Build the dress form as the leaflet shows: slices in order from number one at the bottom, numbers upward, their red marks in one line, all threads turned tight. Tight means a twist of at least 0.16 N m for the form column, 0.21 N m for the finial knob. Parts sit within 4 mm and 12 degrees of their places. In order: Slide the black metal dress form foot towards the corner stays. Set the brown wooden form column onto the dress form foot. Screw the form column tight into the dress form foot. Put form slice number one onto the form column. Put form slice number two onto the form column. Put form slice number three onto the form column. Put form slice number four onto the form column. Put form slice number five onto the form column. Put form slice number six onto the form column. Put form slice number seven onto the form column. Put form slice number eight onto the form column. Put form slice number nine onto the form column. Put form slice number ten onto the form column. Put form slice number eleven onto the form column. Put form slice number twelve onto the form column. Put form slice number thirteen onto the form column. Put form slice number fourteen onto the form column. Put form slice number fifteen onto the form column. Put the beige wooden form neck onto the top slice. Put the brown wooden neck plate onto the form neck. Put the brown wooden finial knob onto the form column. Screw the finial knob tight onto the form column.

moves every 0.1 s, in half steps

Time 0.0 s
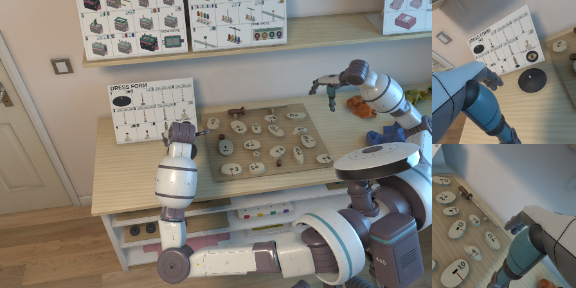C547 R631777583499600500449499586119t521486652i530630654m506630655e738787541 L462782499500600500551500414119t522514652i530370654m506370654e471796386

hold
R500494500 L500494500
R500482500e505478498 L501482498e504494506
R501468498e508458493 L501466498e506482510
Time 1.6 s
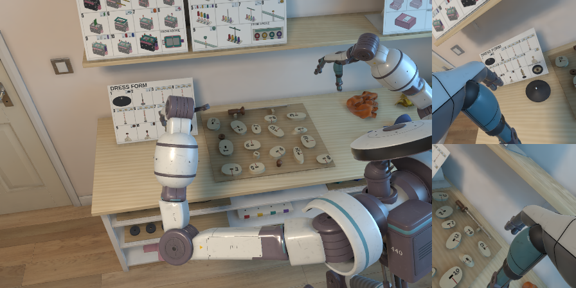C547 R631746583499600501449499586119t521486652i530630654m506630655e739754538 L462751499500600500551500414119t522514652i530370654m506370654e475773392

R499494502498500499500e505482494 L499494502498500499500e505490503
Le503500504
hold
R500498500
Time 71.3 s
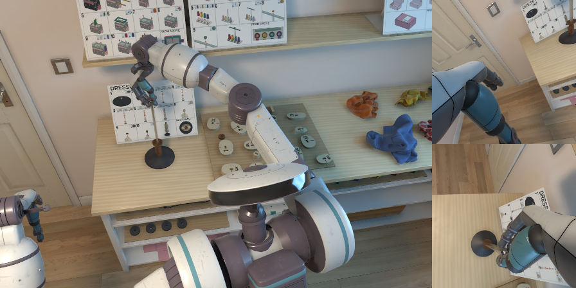C547 R433750544538589474428546551010t520539653i530572655m506567654e528706490 L355763409500600500538500407119t522514652i530370654m506370654e385791310

R511500506501604503500t503517495i500491497m500498498e545474515
R511500506501606503500i499490497e537470510
R511500504500606500500i499490497e530474504
R512500502500604500500t503511497e523474501
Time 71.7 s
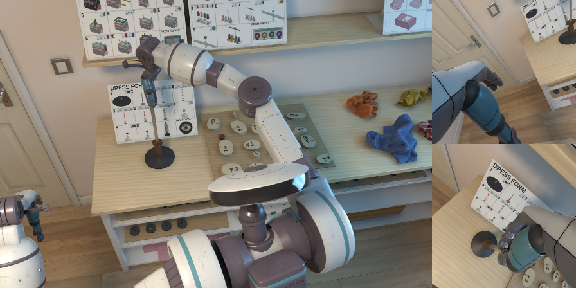C547 R434750544508589455483546587004t520543652i530571654m506564653e536701492 L355763409500600500538500407119t522514652i530370654m506370654e384791310

R511500499500604500500e516472497
R512500496500606500500
R510498495499606497500
R509500492499604497500e491486490
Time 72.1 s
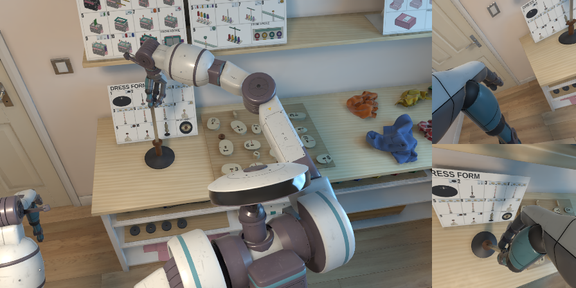C547 R435750543475589462548546575004t520543652i530571654m506564653e539696492 L355763409500600500538500407119t522514652i530370654m506370654e384791310

R506500489498604499500e487482487
R504498489500604500500
R504498489498604499500
R499500489498606499500e471500486
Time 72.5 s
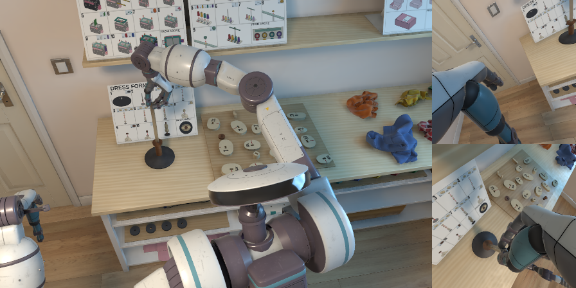C547 R435750542456589486584546529004t520543652i530571655m506564653e537693490 L355763409500600500538500407119t522514652i530370654m506370654e384791310

R499500489498598499500e469500485
R499498491498562499500
hold
hold
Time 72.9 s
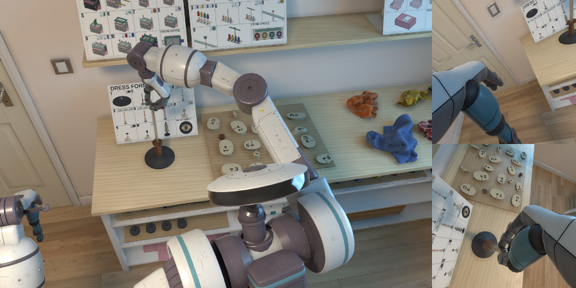C547 R434750542455589507588545488004t520543652i530571654m506564653e533693488 L355763409500600500538500407119t522514652i530370654m506370654e384791310

hold
R501498498499496502500t503509498i500493498
R500500500499490502500t501503499i500498499
R503500503500474500500t500499500i499500500
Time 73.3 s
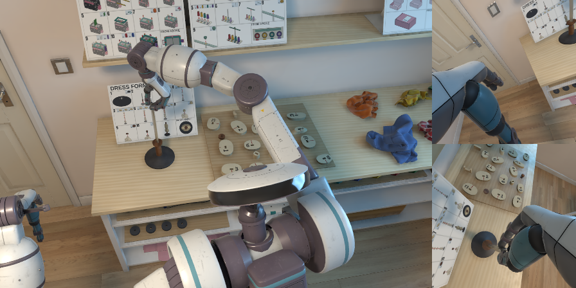C547 R434750541455589504589545492005t520543653i530571655m506564653e533694488 L355763409500600500538500407119t522514652i530370654m506370654e384791310

R503500505500452500500i500501500m500501500
R502500507499428502500t500499500i500501500m500502500e522496510
R501500511499408502500i500501500
R500500513500400500500t500497500i500503500m500504500
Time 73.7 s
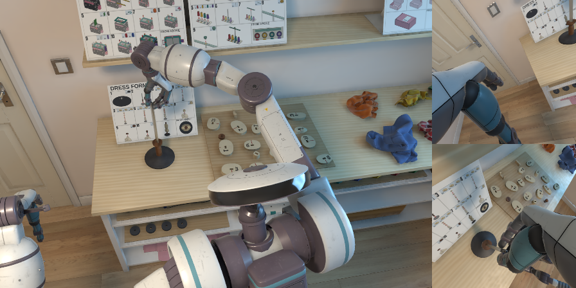C547 R435750542460589479579546540008t520541653i530573655m506566652e536694490 L355763409500600500538500407119t522514652i530370654m506370654e384791310

R496502511500398500500t500493500i500507500m500510501e518508510
R494500511499398502500t501493500m500512501e514506509
R492498510501396503500t501496501m500509502e507510511
R491500508501396503500t501500501m500505501e503516509
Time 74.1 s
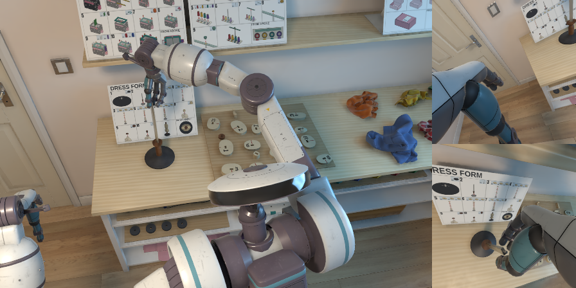C547 R435750543485589456530546583024t521534653i530579655m506578654e538696491 L355763409500600500538500407119t522514652i530370654m506370654e384791310

R490500505501398503500e499520508
R488502504499398502500e491524503
R487500502499398502500e485526501
R487500500500398500500e478526497
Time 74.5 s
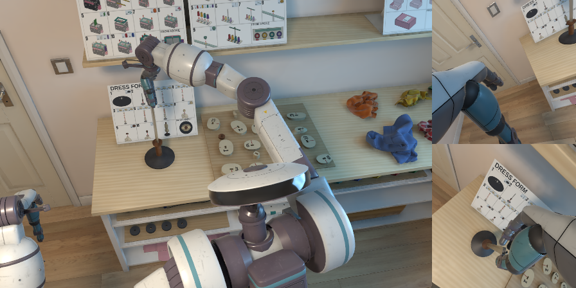C547 R434750544514589456473546584024t521536654i530580655m506580654e535701492 L355763409500600500538500407119t522514652i530370654m506370654e384791310

R488500498500398500500e471522492
R489502494500398500500e467522491
R492500493499398502500e467520491
R492502491498398499500
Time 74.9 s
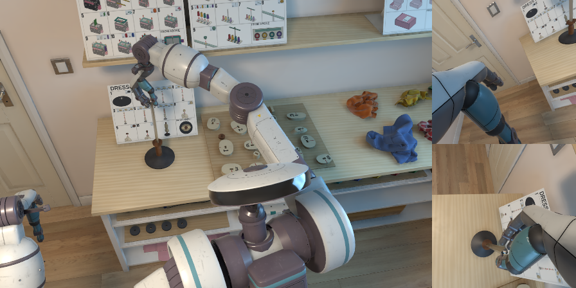C547 R433750544540589477423546544024t521536654i530580655m506580654e529706490 L355763409500600500538500407119t522514652i530370654m506370654e385791310

R494498492500404500500
R496502494500438500500
hold
hold
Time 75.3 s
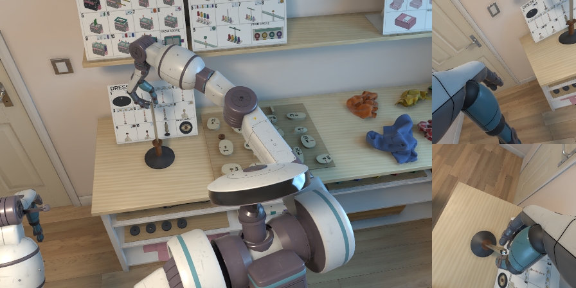C547 R432750544546589498411546505024t521536654i530580655m506580654e524708488 L355763409500600500538500407119t522514652i530370654m506370654e385791310

hold
R499500497500488500500t500504500i500498500m500499500
R497500495500480500500t500507500i500494500m500495500
R499500497500490500500t500507500
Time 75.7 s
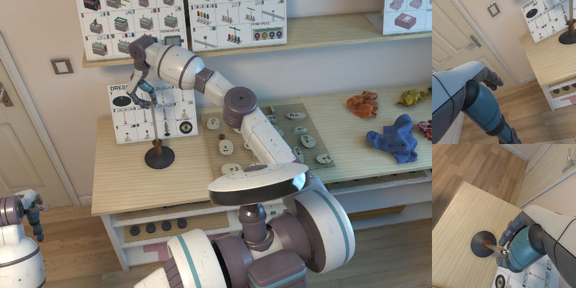C547 R432750543545589501411545498019t521539654i530577655m506578654e523709488 L355763409500600500538500407119t522514652i530370654m506370654e385791310

R501500503498508499500t500506500i500494500m500495500
R503500505498530499500t500501499i500494500m500495500
R501500504500550500500i500494500m500495500e516490508
R504500508502574501500i500499499m500495500
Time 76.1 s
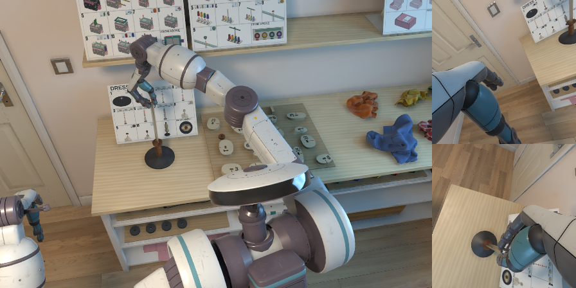C547 R432750544544589489413546520011t520540653i530571655m506571654e524708489 L355763409500600500538500407119t522514652i530370654m506370654e385791310

R508500509502594501500m500495500e539476517
R512500508500604500500m500495500e542474514
R511498506500606500500t502503500i500497500m500500499e541474510
R511500506502606501500t502509498i499493498m500500499e537476510
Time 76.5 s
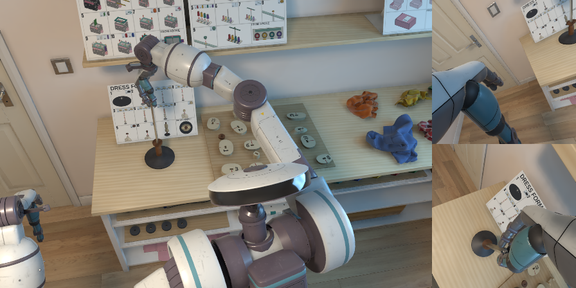C547 R434750544525589461451546574009t520540653i530572655m506567654e532704491 L355763409500600500538500407119t522514652i530370654m506370654e384791310

R512500502502606501500t503514497i499489497m500499499e533474509
R513500500502606501500t503515496i499489496m500498499e526474505
R511500498502604501500t503514496i500489497m500497499e522474499
R512500496500604500500i500488496e509476497
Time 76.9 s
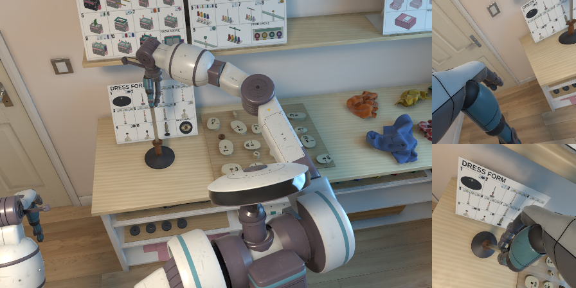C547 R435750543491589456515545588004t520543653i530570655m506565653e539698492 L355763409500600500538500407119t522514652i530370654m506370654e384791310

R510500495498606499500e501480492
R507500492498606499500t503510497i499490496e492484491
R508500490498606499500t503511497e486488491
R506498489498606499500t504512497i499490497e483490488
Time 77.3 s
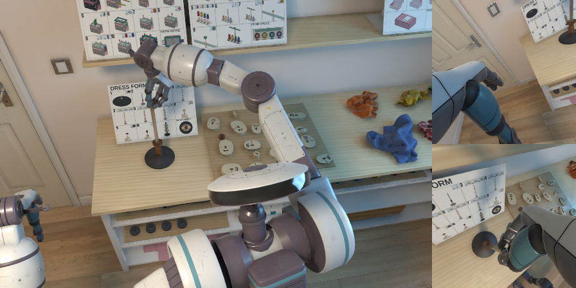C547 R435750542462589474572546552003t519543653i531570655m506564652e539694491 L355763409500600500538500407119t522514652i530370654m506370654e385791310

R502500488498604499500t504511497i499490497e475496487
R500500487498604499500t503507499i499493498m500502501e470500488
R499500489498598499500t503504499i499494498e470502488
R498500493498562499500
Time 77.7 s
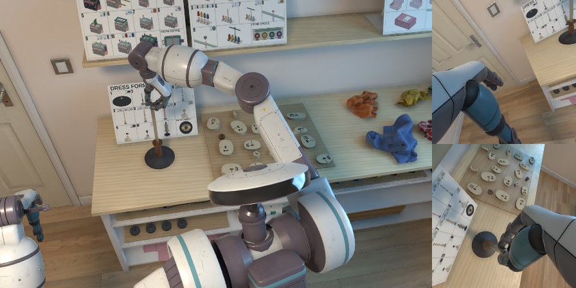C547 R434750542454589506588546491005t519542653i530570655m506565653e534693488 L355763409500600500538500407119t522514652i530370654m506370654e384791310

R499500496498524499500
Rt503506499
hold
Rt502506499i499495499
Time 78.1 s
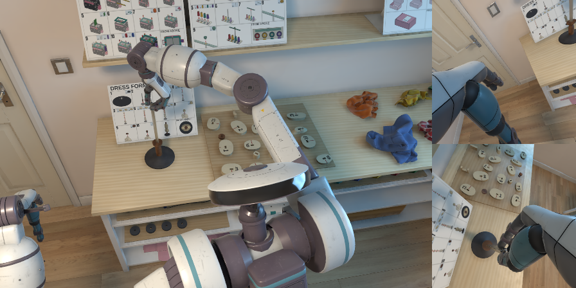C547 R435750541455589507588545487005t519542653i530570655m506566653e533694488 L355763409500600500538500407119t522514652i530370654m506370654e385791310

R500500500499496502500t501502499i500499499
R500500500499490502500t500499500i500501500
R501500503500472500500m500501500
R503500505500452500500t500499500i500501500m500502500
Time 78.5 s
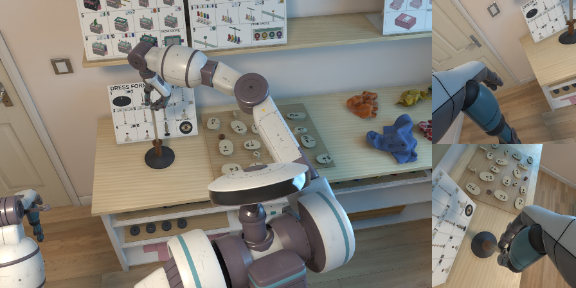C547 R435750542455589501589545500008t519541653i530571655m506566653e533694488 L355763409500600500538500407119t522514652i530370654m506370654e385791310

R501500509500428500500t500499500i500501500m500502500e521498507
R501500511499408502500t500497500i500503500m500504500e521498511
R499498510499398502500t501493500i500509500m500509501e523502512
R496500511500396500500m500511501e518508510
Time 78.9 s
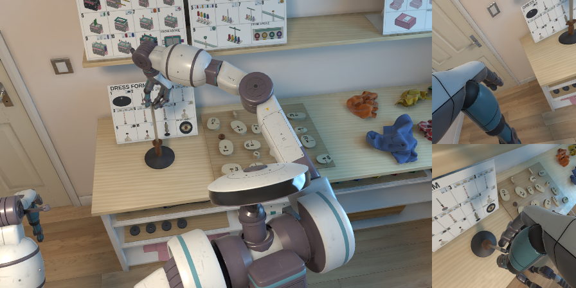C547 R435750542464589471570546554019t520536653i530577655m506573654e537694490 L355763409500600500538500407119t522514652i530370654m506370654e384791310

R494500511502398501500t502497500m500509501e511512512
R492500510501398503500t501501500e509512511
R492500510499398502500t501502500
R491500508500398500500i499499500
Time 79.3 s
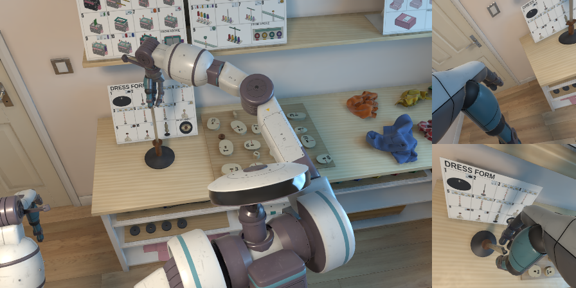C547 R435750543489589455523546586025t521535653i531581655m506580655e538697492 L355763409500600500538500407119t522514652i530370654m506370654e385791310

R488502504502398501500e491522503
R487502500499398502500e485522501
R488500498499398502500e481526500
R490498499499398502500e474522495
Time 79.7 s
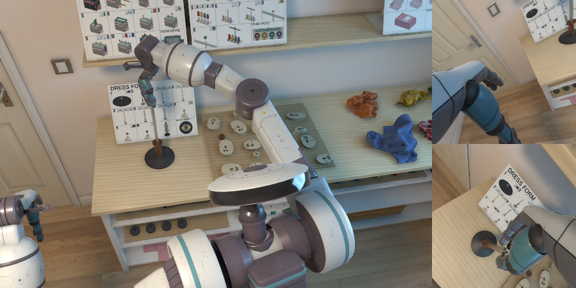C547 R434750544526589462451546574024t521536653i530580655m506580655e534702492 L355763409500600500538500407119t522514652i530370654m506370654e384791310

R491502497500398500500e467524491
R491500495500398500500e464520488
R491502490498396499500e460520482
R492500491498404499500
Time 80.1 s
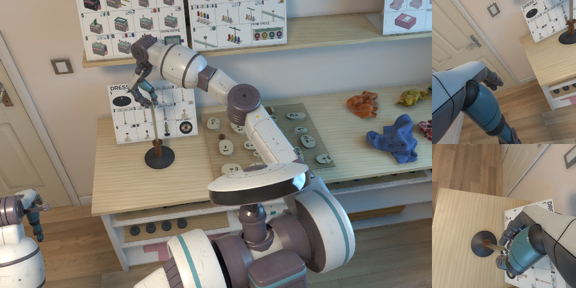C547 R432750544545589489414546521024t521536653i530580655m506580655e527707489 L355763409500600500538500407119t522514652i530370654m506370654e385791310

R496500494500440500500
R501502498500478500500
hold
R502500501
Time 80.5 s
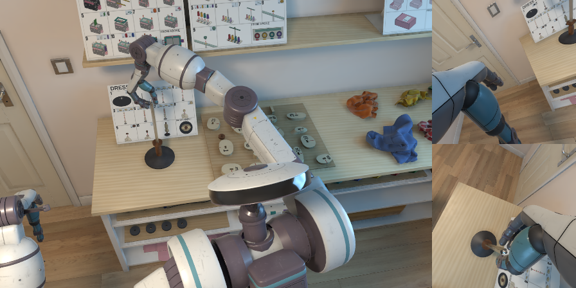C547 R432750544546589498411546505023t521536653i530580655m506580655e524708488 L355763409500600500538500407119t522514652i530370654m506370654e385791310

hold
hold
hold
R498500499
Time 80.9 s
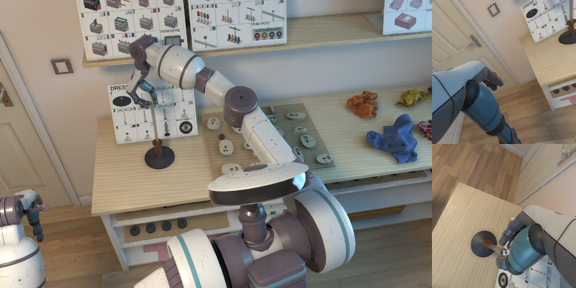C547 R432750544546589497411546505023t521536653i530580655m506580655e524708488 L355763409500600500538500407119t522514652i530370654m506370654e385791310

hold
hold
hold
R501500498500486500500t500503500i500495500m500496500
R501500498500478500500t500505500i500493500m500495500
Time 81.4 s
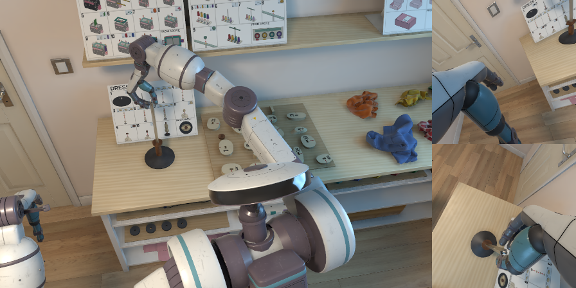C547 R432750543546589498411546505023t521536653i530580655m506580655e523708488 L355763409500600500538500407119t522514652i530370654m506370654e385791310

R500502500500488500500i500493499m500495500
R501500503500508500500t500504500i500493499m500495500
R503500503500530500500t500499500i500494500m500495500
R503500505500550500500i501500500m500495500
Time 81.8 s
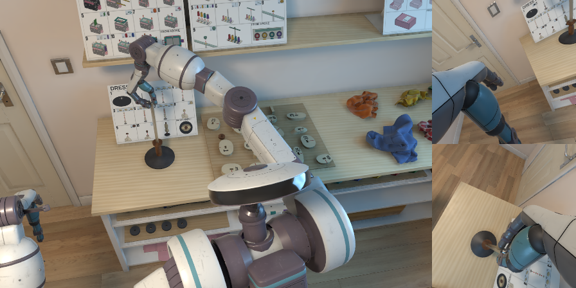C547 R432750544546589497411546505012t521540653i530571655m506572655e524709489 L355763409500600500538500407119t522514652i530370654m506370654e385791310

R504500508500574500500i500501500m500495500e527484509
R508500509500594500500i500501499m500495500
R512500508500604500500t502504499i500497499m500499499
R510500508502600501500t502509498i500493498m500499499e542478512
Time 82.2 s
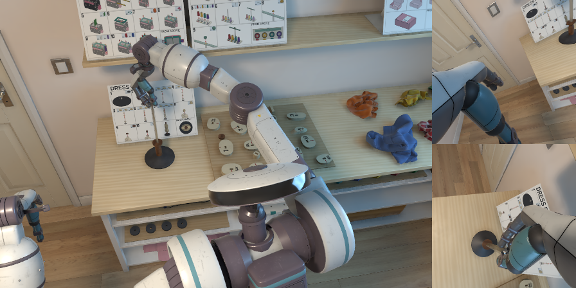C547 R433750544536589470432547556012t520538653i530573655m506567654e530706491 L355763409500600500538500407119t522514652i530370654m506370654e385791310

R508500507502564501500t502514496i499489497m500499498e525480506
R503500503502524501500t502516496i499489497m500497499
Rm500498499
R499502502500500500500
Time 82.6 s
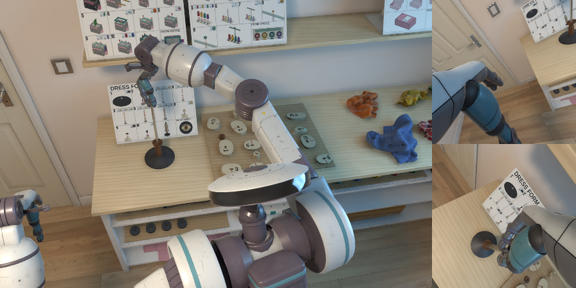C547 R433750544525589462450545574006t520541653i530570655m506565653e534703492 L355763409500600500538500407119t522514652i530370654m506370654e384791310

R501502503
hold
hold
Rt503507498i499498498m500506501
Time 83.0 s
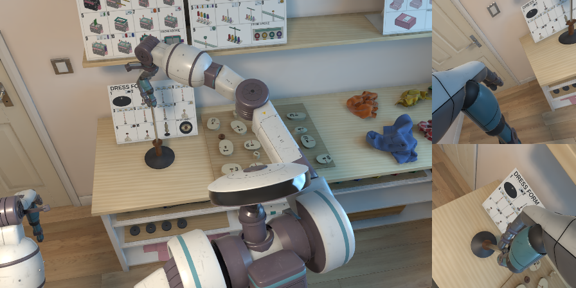C547 R434750544525589462450545574006t520541653i530570655m506565653e534703492 L355763409500600500538500407119t522514652i530370654m506370654e384791310

Rt502496500i500511500m500515502
R501500503t502488500i500511499m500521501
R501494503t501487500i500515500
R498474499t500490500i500512500m500510500
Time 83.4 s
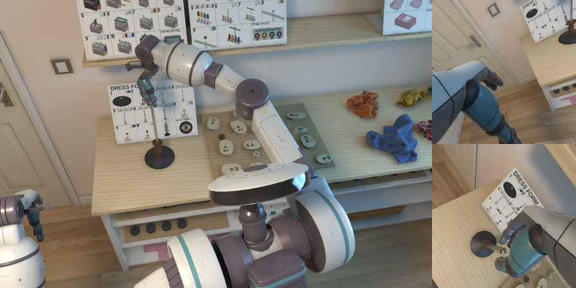C547 R434750544525589462450546574035t521529653i530584654m506586654e534703492 L355763409500600500538500407119t522514652i530370654m506370654e384791310

R499454497t500496501i500507501
R499442497t500499500
R500446500
R500466500
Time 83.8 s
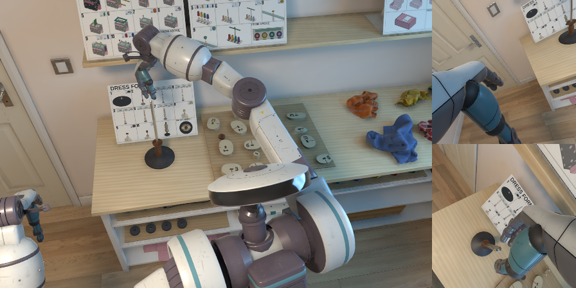C547 R434738544525589462450545574041t521527653i530588655m506589654e531699489 L355763409500600500538500407119t522514652i530370654m506370654e384791310

R500488500
hold
hold
hold
hold
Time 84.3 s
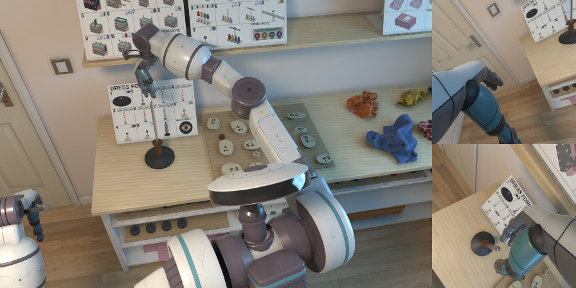C547 R434738544525589462450546574041t521527653i530588655m506589654e530699489 L355763409500600500538500407119t522514652i530370654m506370654e384791310

Rt500499500i499502500m500499500
Rt500491502i498512502m500490495
Rt500478503i495527502m501471472
Rt500466500i493531499m502470454
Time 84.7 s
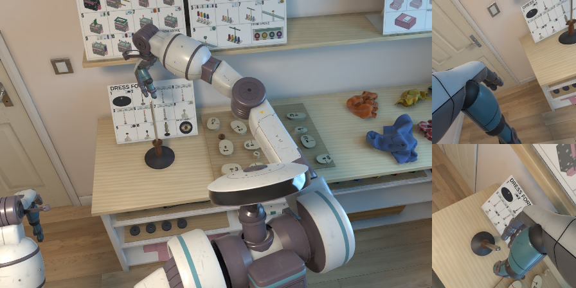C547 R434738544525589462450546574051t521517655i528602657m505574645e530699489 L355763409500600500538500407119t522514652i530370654m506370654e384791310

Rt501473498i494526496m504482454
Rt500481496i496515496m502494472
Rm500497488
Rm500499492
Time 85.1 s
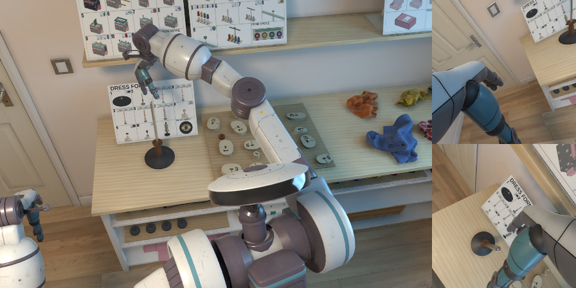C547 R434738544525589462450546574082t521489653i522628653m509555599e530699489 L355763409500600500538500407119t522514652i530370654m506370654e384791310

Ri500501500m500500495
hold
hold
hold
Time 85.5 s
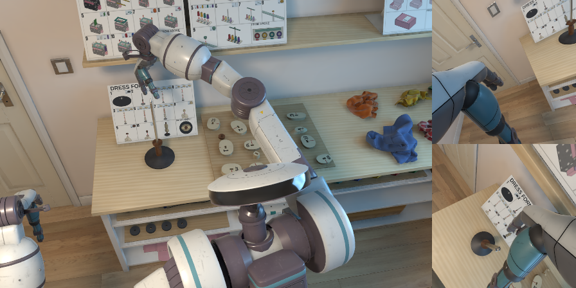C547 R434738544525589462450546574084t521487652i521628653m509555593e530699489 L355763409500600500538500407119t522514652i530370654m506370654e384791310

R532504500500504506500t500507502i500498501e569488526
R566508497502510513500t500511501i500494501e633480551
R591520499502516520500t500513501i500491501e669484555
R590538496502520526500t500512500i500490500e673496545
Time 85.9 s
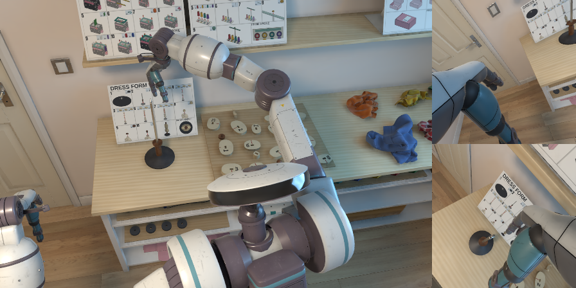C547 R446741544514592463452539578068t521499653i522619655m509555593e552696496 L355763409500600500538500407119t522514652i530370654m506370654e384791310

R580560495502526530500t500510500i500491500e669512538
R554590495505532535500t500511500i500490500e657534530
R535614495510538539500t500511500i500490500e634544522
R521628494513542542500t500504500i500489500e613550515
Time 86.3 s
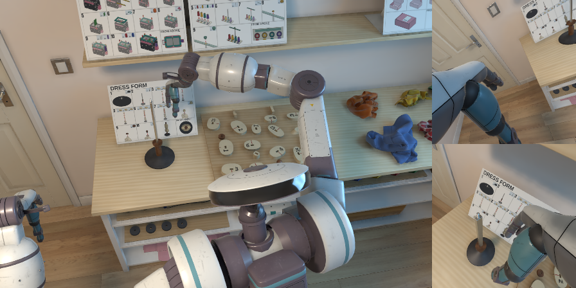C547 R455761543482593469465523591048t521512653i522606655m509555593e583701502 L355763409500600500538500407119t522514652i530370654m506370654e385791310

R513626492516542541500t500503500i500495500e585548510
R510624491514540539500t500503500i500496500e560556510
R506620489514538534500e536566512
R494616492514534528500t500502500i500496500m500500499e511580516
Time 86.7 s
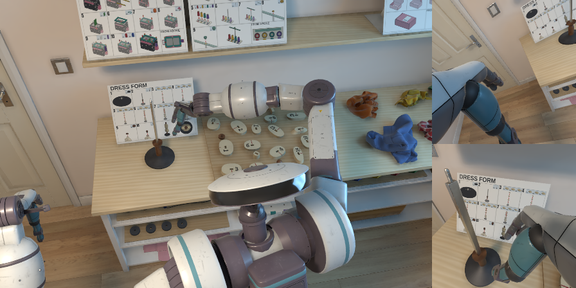C547 R456783543455588486486508599043t521515653i522601655m509555593e597712504 L355763409500600500538500407119t522514652i530370654m506370654e385791310

R479610493513530523500t500499500i500499500m499500500e489586515
R464600494509520516500t500502500i500498500m500500499e461580514
R448574497507512511500t500501500i500501500m500500501e444562511
R441556499e439546507
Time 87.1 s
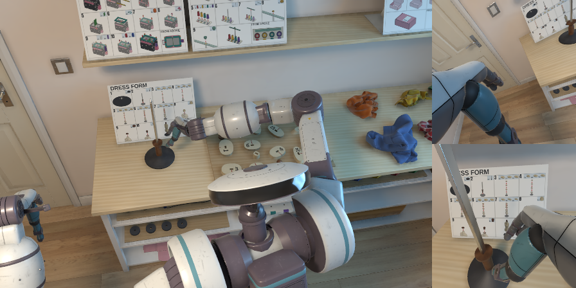C547 R449802543443582500500501600041t521516653i522599655m508555593e590728507 L355763409500600500538500407119t522514652i530370654m506370654e384791310

R439544499e435534504
R441532501e434524501
R445528500m500500499
R464516501
